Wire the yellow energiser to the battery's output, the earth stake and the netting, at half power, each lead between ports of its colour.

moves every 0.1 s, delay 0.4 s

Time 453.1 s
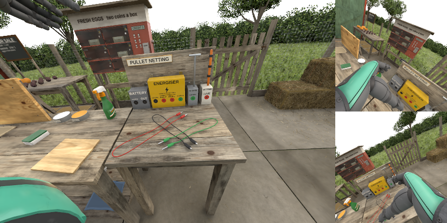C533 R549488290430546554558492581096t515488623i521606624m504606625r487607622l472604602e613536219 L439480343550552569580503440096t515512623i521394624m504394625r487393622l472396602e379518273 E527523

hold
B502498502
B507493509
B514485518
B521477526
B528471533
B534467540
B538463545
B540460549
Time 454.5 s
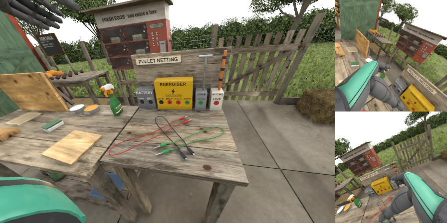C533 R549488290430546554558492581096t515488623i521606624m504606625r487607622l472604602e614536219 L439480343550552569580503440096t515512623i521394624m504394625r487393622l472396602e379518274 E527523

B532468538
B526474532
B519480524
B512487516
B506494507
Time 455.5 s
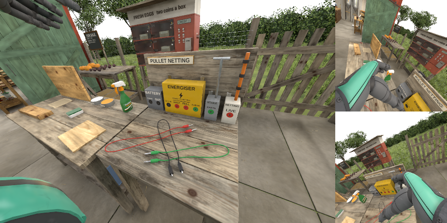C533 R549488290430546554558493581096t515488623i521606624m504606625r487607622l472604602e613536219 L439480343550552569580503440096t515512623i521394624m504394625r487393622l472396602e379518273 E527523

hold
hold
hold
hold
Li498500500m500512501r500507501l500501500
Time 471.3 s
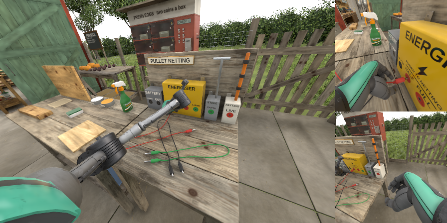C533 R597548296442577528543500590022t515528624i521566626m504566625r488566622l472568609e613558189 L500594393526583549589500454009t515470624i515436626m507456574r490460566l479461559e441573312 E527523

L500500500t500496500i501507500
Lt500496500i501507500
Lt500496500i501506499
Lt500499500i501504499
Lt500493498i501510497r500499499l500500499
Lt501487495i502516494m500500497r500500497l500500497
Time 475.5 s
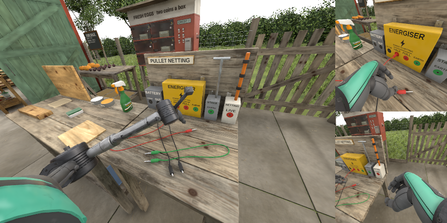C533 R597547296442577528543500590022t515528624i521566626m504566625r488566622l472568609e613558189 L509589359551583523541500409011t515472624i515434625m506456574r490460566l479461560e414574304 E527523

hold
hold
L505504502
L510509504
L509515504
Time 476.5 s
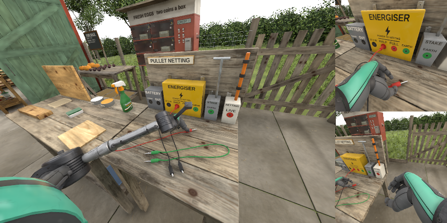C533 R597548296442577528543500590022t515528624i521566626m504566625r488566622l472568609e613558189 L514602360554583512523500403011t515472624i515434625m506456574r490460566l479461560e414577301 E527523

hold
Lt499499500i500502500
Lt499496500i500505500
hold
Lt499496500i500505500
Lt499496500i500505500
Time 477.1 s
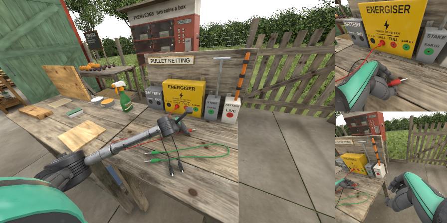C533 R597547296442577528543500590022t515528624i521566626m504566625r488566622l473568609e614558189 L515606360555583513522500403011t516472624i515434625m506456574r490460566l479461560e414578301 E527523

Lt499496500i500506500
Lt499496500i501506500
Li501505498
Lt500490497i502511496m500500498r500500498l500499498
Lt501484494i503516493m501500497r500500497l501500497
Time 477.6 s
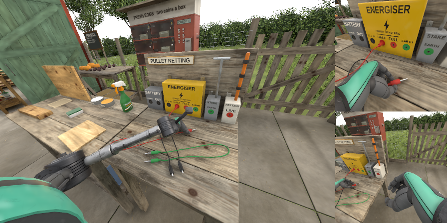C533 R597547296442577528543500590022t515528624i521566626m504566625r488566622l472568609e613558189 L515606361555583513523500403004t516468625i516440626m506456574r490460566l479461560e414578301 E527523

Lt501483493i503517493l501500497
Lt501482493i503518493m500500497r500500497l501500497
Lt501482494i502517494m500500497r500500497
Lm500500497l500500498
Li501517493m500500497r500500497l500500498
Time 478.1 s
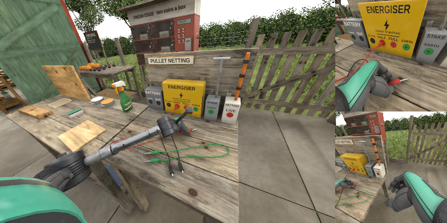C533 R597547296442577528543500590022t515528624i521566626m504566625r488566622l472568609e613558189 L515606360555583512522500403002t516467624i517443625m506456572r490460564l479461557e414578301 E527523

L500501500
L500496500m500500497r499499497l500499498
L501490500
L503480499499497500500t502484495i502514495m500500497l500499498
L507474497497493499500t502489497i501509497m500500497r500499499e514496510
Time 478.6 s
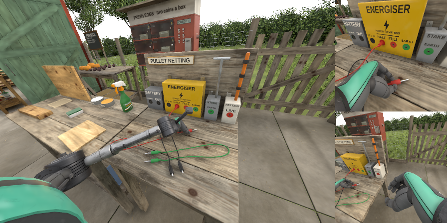C533 R597547296442577528543500590022t515528624i521566626m504566625r488566622l473568609e613558189 L515606360555583512522500403002t516467624i517443626m506456567r491460559l479461554e414578301 E527523

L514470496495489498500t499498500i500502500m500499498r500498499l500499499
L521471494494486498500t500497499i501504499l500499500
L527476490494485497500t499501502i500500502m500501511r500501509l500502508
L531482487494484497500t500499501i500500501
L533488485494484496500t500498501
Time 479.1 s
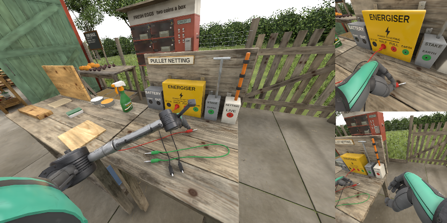C533 R597547296442577528543500590022t515528624i521566626m504566625r488566622l472568609e614558189 L518596360555583514532495405000t516461623i517449624m506455563r490459557l478459551e421577305 E527523

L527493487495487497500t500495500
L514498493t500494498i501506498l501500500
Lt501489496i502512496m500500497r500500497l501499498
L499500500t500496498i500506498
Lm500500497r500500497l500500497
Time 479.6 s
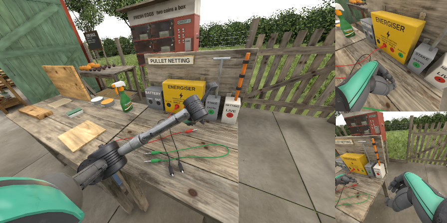C533 R597548296442577528543500590022t515528624i521566626m504566625r488566622l472568609e613558189 L532587354555581520554484417000t515461625i517448626m506456574r490460565l478461559e441579308 E527523

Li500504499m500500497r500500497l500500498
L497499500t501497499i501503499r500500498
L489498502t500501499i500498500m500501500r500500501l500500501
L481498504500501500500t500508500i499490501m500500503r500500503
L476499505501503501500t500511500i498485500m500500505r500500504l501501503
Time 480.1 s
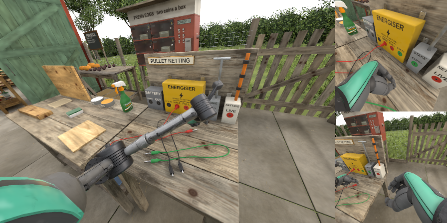C533 R597548296442577528543500590022t515528624i521566626m504566625r488566622l472568609e613558189 L534587353554581520556483419000t515460624i517449625m506456570r490460562l479461556e447579308 E527523

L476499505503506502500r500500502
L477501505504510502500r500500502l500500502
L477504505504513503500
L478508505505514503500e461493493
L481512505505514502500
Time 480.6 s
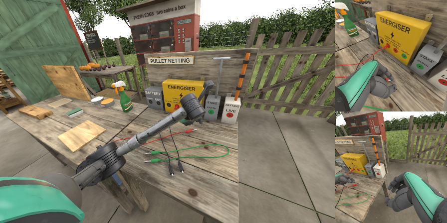C533 R597548296442577528543500590022t515528624i521566626m504566625r488566622l472568609e613558189 L525587355554582520553485416008t515470624i515436625m507457574r490460565l479461558e437579307 E527523

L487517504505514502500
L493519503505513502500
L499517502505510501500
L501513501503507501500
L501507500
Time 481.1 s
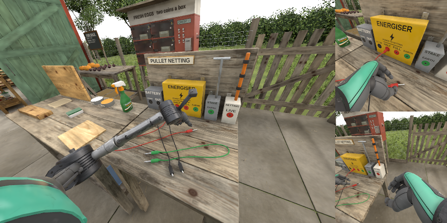C533 R597547296442577528543500590022t515528624i521566626m504566625r488566622l472568609e614558189 L515592357555583513531495405011t515472624i515434625m507456574r490460566l479461559e418577303 E527523

hold
hold
L501504504501500500500
L501510508501501500500
L502516507
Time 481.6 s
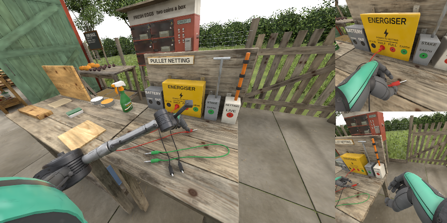C533 R597548296442577528543500590022t515528624i521566626m504566625r488566622l472568609e613558189 L515597358555583511520500402011t515472624i515434625m507456574r490460566l479461559e414577301 E527523

L503519503
L503516500
L501510500
L499505500
hold
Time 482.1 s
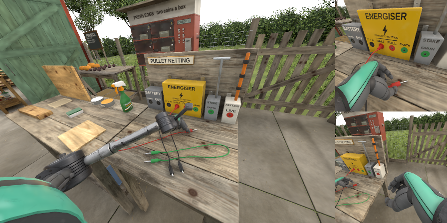C533 R597548296442577528543500590022t515528624i521566626m504566625r488566622l472568609e613558189 L516604360555583511519500402011t515472624i515434625m507456574r490460566l479461559e415579300 E527523

L500502500500500500500
hold
Lt499498500i500503500
Lt499496500i500505500
hold
Lt499496500i501505500
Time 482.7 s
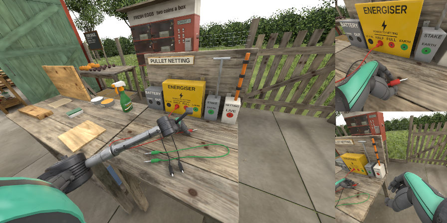C533 R597548296442577528543500590022t515528624i521566626m504566625r488566622l472568609e613558189 L516606360555583511519501402011t516472624i515434625m507456574r490460566l479461559e415579300 E527523

Lt499496500i501506500
hold
Li500502500
Lt499494498i501507497m500500499
Lt500488496i502513495m500500497r500500497l500500498
Lt500482494i503517493l501500497
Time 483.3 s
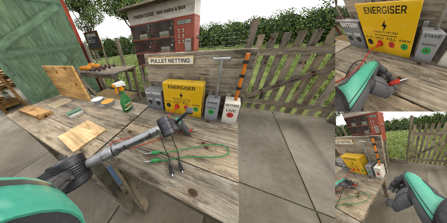C533 R597548296442577528543500590022t515528624i521566626m504566625r488566622l472568609e614558189 L516606360555583511519501402004t517468625i516441626m507456574r490460566l479461559e415580300 E527523

Li502515494m500500497r500500497
Lt500483494m500500497r500500497l501499497
Lm500500497r500500497
Lm500500497r500500497l500500498
Lm500500497r500500497l500500498
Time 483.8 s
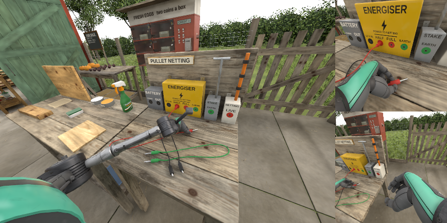C533 R597548296442577528543500590022t515528624i521566626m504566625r488566622l472568609e613558189 L516606360555583511519500402002t517467624i517443625m507456571r490460563l479461557e415580300 E527523

hold
L500496500m500500497r500499498l500499498
L501489500e501495504
L504478499499497499500t500486495i502513495m500500497r499499498e506494508
L508471498497493498500t500491498i501508498m500499498l500499499
L517469495495488497500t500493498i501506498r500499499
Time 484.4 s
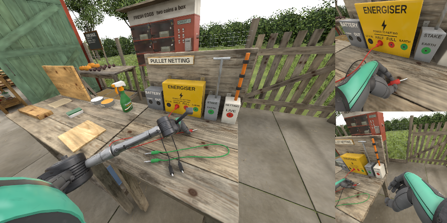C533 R597548296442577528543500590022t515528624i521566626m504566625r488566622l472568609e613558189 L516606360555583511519500402002t516467624i516443625m507456566r490460558l479460553e415579300 E527523

L525469491493485497500r500498499
L532476487493484496500t501491498i501508498
L537483484493483495500
L539491482494483495500t502490497i502510497e554502505
L540496481494484495500t502492498i502509497e552500501
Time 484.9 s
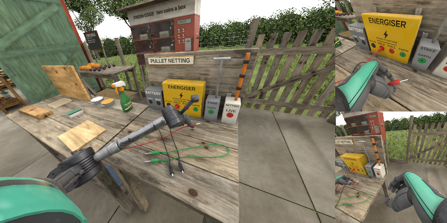C533 R597548296442577528543500590022t515528624i521566626m504566625r488566622l473568609e614558189 L523592358556582514534493406003t515467624i516442625m507455563r490458556l478458551e427579305 E527523

L540501482494484494500t501493498i501508497e551501495
L541504484495483493500t501493498e550501491
L541509490495483493500
L539513499495484493500i501507498r500500501
L531513509496484493500t501491497
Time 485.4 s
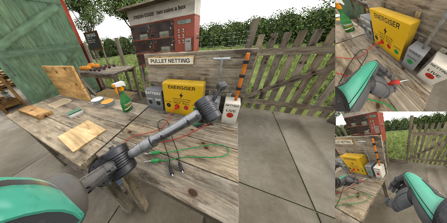C533 R597548296442577528543500590022t515528624i521566626m504566625r488566622l472568609e613558189 L543587349558578522559478423003t516467624i516442626m507455563r490457556l478458551e455581306 E527523

L522511517497484493500t502489497i502509497
L513506517498487494500t502488497i502512496r500500499
L507503513499491495500t502487496i502514495
L502500507499495497500t502489497i502512496
Lt501494498i501507498
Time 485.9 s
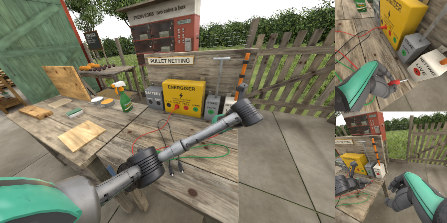C533 R597548296442577528543500590022t515528624i521566626m504566625r488566622l472568609e613558189 L562593350559573534576464447003t516466624i516442626m507455563r490457557l478458551e477579300 E527523

hold
Lt501493498
hold
L500500500500499500500
L502499504497497501500e506488505
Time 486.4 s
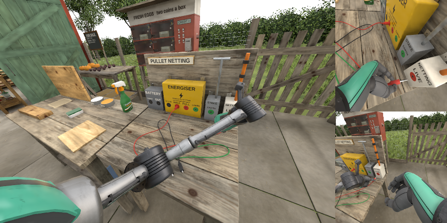C533 R597548296442577528543500590022t515528624i521566626m504566625r488566622l472568609e613558189 L564594353559572538579460454003t516467624i516442626m507455563r490457556l478458551e480577299 E527523

L505497509494494503500e513476508
L506496511i501508497e513476507
L505498509498498501500e507484505
L503499507t502493498e503489504
L502500506i501507498r500500501e502492504
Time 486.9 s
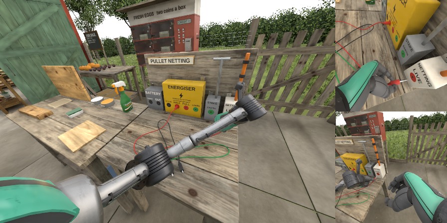C533 R597548296442577528543500590022t515528624i521566626m504566625r488566622l472568609e614558189 L565594355555574538582460459003t516467624i516442626m507455563r490457556l478458551e483572300 E527523

L503499507e502492504
L503500507e502492503
hold
L500499501
hold
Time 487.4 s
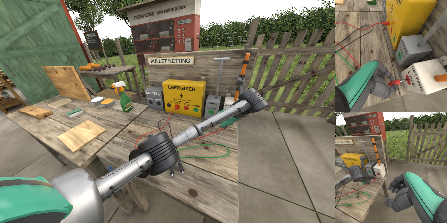C533 R597548296442577528543500590022t515528624i521566626m504566625r488566622l472568609e613558189 L567594360554575537583460462003t516467624i516442626m507455563r490457557l478458551e486566302 E527523

hold
L502499501
L503499502499499501500t502488496i502512496m500500501l500500501e505491501
L505499505t502483494i503517493e507487501
L505499508t503481493i504519492r500500499e507487500
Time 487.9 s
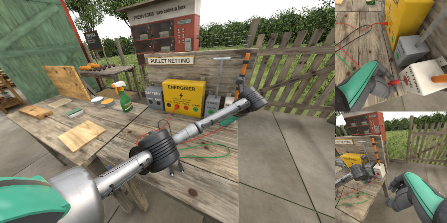C533 R597548296442577528543500590022t515528624i521566626m504566625r488566622l472568609e613558189 L567594361554575537583460461003t516467624i516442626m507455563r490457557l478458551e486564303 E527523

Lt504478492i504523490m500500499l500500499
Lt504474489i504526487
L500500500t505472487i503529485
L498500499t505468485i504532482e495500504
L498500498t505470485i505531483r499499500
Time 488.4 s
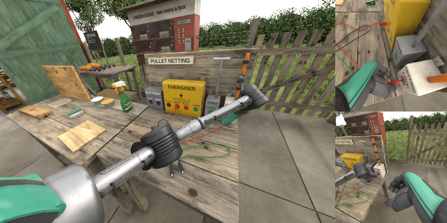C533 R597548296442577528543500590022t515528624i521566626m504566625r488566622l472568609e613558189 L569593363553576537584460463001t516465624i519443625m507455564r490457556l478458552e489560303 E527523

Lt505475489i505525488r499499499
Lt505472487i505528486
Lt506468485i507531483
Lt506468484i507531483
Lt502485495i502515494
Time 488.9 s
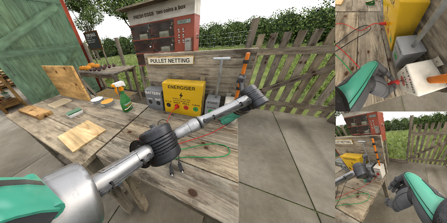C533 R597548296442577528543500590022t515528624i521566626m504566625r488566622l473568609e613558189 L569593362553576537584460462001t516465624i516443625m507455563r490457556l478458551e487559304 E527523

Lt500501500i500499500
Lt500501500i500499500
Lt500501500i500498500
Lt500502500i500498500
Lt500503500i499497500
Lt500503500i499497500
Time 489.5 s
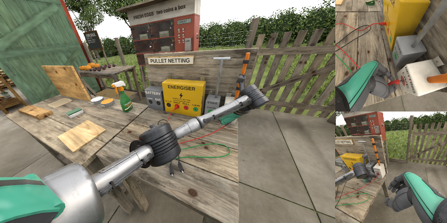C533 R597548296442577528543500590022t515528624i521566626m504566625r488566622l472568609e613558189 L568593362553576537584460462004t516467624i516441625m507455563r489457555l478458551e487559304 E527523

Lm500501503r500502502l501501502
Li500498500m500500504r500501503l500501503
Lt499500500m500503505r500502507l501503504
L499500498500501500500m499501506r500500505l501501505
L497502494500502499500m499500504r500500503e491504505
L496503492500503499500m500499504r500500502l501500503e487505507
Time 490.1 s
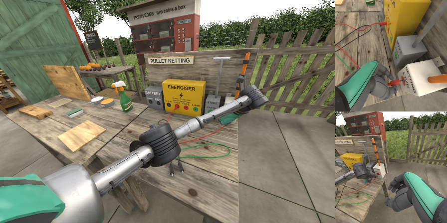C533 R597548296442577528543500590022t515528624i521566626m504566625r488566622l472568609e613558189 L568593362553576537584460463009t516470624i515437625m507456564r490458557l478459552e487560304 E527523

L496502491500504499500m500499503r500500502l500500502e487505506
L497502493500503500500r500500502l500500502e491503504
Lm500500502r500500502e496501502
hold
Lr500501501
